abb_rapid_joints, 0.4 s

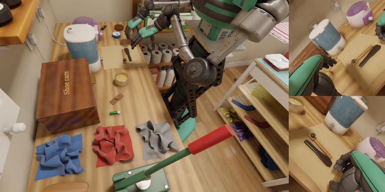R joints -38 30 17 123 41 -53 -12, 304 -335 75, -1 0 -100, 97 22 -1, 32, tips 15 23 124, 21 70 125, 4 70 126, -13 71 122, -27 73 109. L joints 31 12 -80 117 -5 -97 69, 291 -103 156, 5 -1 -100, -98 20 -5, 96, tips 15 11 123, 21 -104 125, 4 -105 125, -12 -105 122, -28 -104 103. Torso joints 440. Base. Camera 492 596 614, -21 -59 -78, -97 22 10
T_ROB_R: MoveAbsJ [-38.0,29.8,17.4,123.3,41.0,-53.1,-12.3], vmax, fine, tool0;
T_ROB_R: g_MoveTo 31.9;
T_ROB_R: Set_thumb [15.2,23.3,124.3];
T_ROB_R: Set_index [21.1,70.1,125.2];
T_ROB_R: Set_middle [4.0,70.3,125.7];
T_ROB_R: Set_ring [-12.5,70.9,121.7];
T_ROB_R: Set_little [-27.5,73.2,109.4];
T_ROB_L: MoveAbsJ [30.8,11.9,-79.5,117.1,-5.0,-96.6,69.2], vmax, fine, tool0;
T_ROB_L: g_MoveTo 96.0;
T_ROB_L: Set_thumb [15.2,11.1,123.3];
T_ROB_L: Set_index [21.0,-104.5,124.5];
T_ROB_L: Set_middle [4.0,-105.2,125.3];
T_ROB_L: Set_ring [-12.5,-105.5,121.6];
T_ROB_L: Set_little [-28.1,-103.6,102.7];
Set_torso [440.0];
Set_base [0.0,0.0,0.0];

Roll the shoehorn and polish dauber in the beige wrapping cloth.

T_ROB_R: MoveAbsJ [-37.9,29.5,16.7,122.0,40.8,-51.8,-13.0], vmax, fine, tool0;
T_ROB_R: g_MoveTo 31.7;
T_ROB_R: Set_thumb [15.1,23.0,124.3];
T_ROB_R: Set_index [21.1,70.1,125.1];
T_ROB_R: Set_middle [4.0,69.6,125.1];
T_ROB_R: Set_ring [-12.5,70.8,121.7];
T_ROB_R: Set_little [-27.4,73.0,109.4];
T_ROB_L: MoveAbsJ [29.2,10.7,-80.7,110.6,-6.1,-91.3,70.6], vmax, fine, tool0;
T_ROB_L: g_MoveTo 63.5;
T_ROB_L: Set_thumb [15.3,-9.3,124.3];
T_ROB_L: Set_index [21.0,-84.3,125.4];
T_ROB_L: Set_middle [4.0,-85.2,125.3];
T_ROB_L: Set_ring [-12.5,-85.5,121.6];
T_ROB_L: Set_little [-27.1,-90.9,109.0];
Set_base [0.1,-0.1,0.0];
